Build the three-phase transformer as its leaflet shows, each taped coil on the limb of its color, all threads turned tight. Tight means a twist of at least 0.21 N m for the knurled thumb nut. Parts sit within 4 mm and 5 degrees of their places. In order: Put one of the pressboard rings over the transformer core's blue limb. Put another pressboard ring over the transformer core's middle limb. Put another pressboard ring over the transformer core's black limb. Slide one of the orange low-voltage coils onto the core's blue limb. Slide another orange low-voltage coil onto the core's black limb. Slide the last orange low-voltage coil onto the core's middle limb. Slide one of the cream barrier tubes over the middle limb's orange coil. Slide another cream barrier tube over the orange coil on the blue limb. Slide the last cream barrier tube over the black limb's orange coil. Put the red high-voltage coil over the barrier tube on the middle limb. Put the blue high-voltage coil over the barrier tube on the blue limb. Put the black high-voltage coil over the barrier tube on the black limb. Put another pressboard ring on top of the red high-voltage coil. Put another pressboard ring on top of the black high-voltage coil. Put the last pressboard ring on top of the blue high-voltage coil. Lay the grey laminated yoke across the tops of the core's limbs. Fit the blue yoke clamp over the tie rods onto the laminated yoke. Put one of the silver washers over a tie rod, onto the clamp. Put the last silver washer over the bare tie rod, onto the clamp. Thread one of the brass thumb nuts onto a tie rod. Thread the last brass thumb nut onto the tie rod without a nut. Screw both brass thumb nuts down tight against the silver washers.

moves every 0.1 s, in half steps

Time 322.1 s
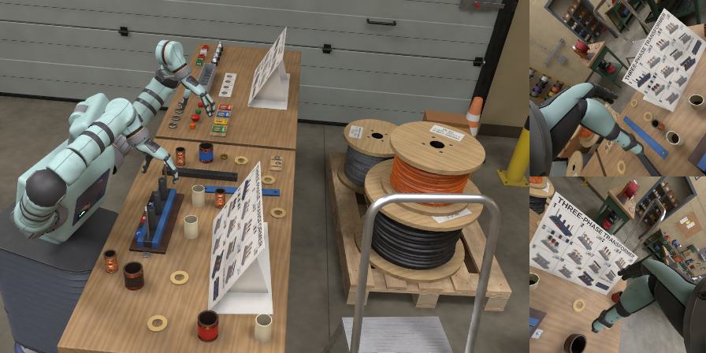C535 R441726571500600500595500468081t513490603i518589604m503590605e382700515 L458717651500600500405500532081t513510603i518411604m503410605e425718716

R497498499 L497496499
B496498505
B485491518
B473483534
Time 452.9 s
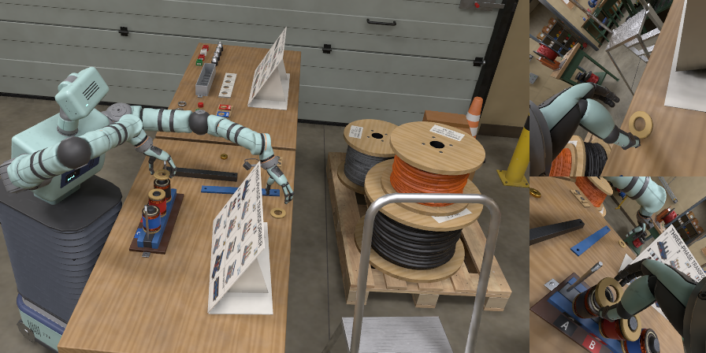C535 R428776644500600500600500493053t512507605i518572606m503572605e379715577 L531796642499600500417499555068t512501604i517421605m503421605e455756703

R497496499 L511544502
L505526502499502498500
hold
hold
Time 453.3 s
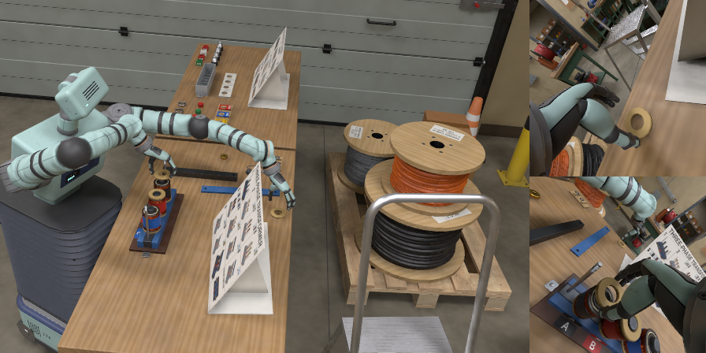C535 R428776644500600500600500493053t512507605i518572606m503572605e378715577 L533802643500600499417500556068t512501604i517421605m503421605e455760700

hold
Rt502507500
L496496499
hold
R495498498
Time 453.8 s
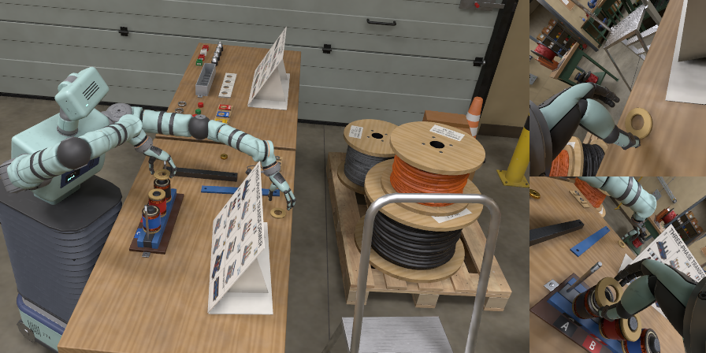C535 R428776644500600500600500493052t513507605i518572606m503572605e378715577 L533802643500600499417500556068t512501604i517421605m503421605e454760700

hold
hold
Rt499507500
hold
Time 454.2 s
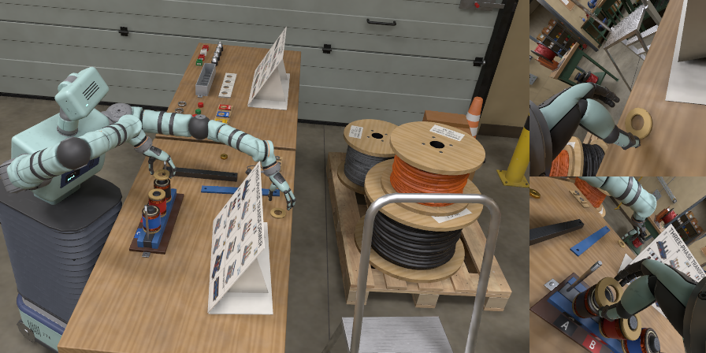C535 R428776643500600500600500493052t513507605i518572606m503572605e378715577 L533802643500600499417500556068t512501604i517421605m503421605e454760700

R497498499
R497508499
R497516499
R497516499
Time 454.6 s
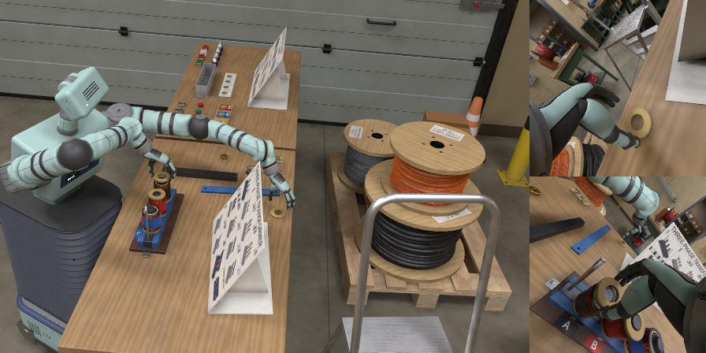C535 R428779643500600500600500493052t512507605i518572606m503572605e379716577 L533802643500600499417500556068t512501604i517421605m503421605e455760700

R497514499
R497512499
R496510499
R496506499
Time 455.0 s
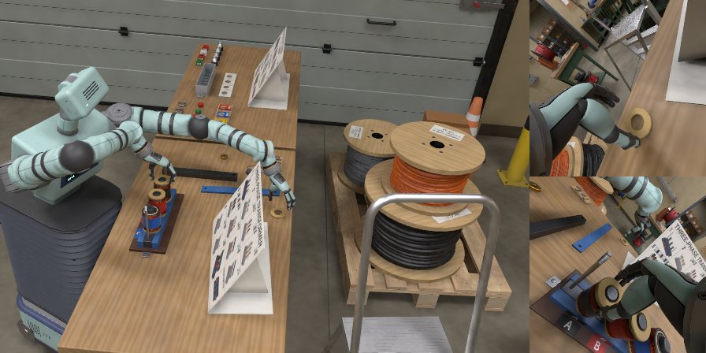C535 R428782643500600500600500493052t512507605i518572606m503572605e380717577 L533802643500600499417500556068t512501604i517421605m503421605e455760700

hold
hold
L494510500
L494526500
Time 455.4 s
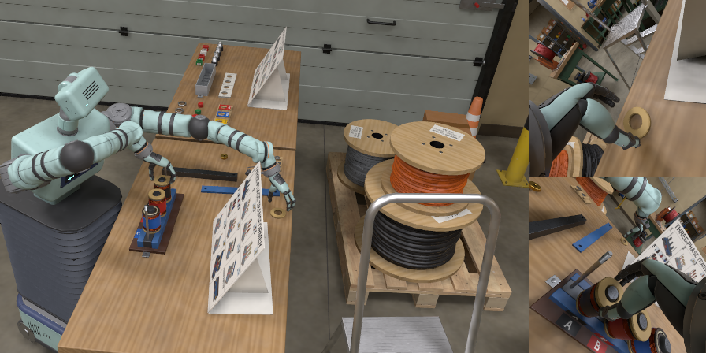C535 R428782643500600500600500493052t512507605i518572606m503572605e380717577 L533804643500600500417500556068t512501604i517421605m503421605e455761700

L494532500499500498500
L494534500
L494526500
L494516500
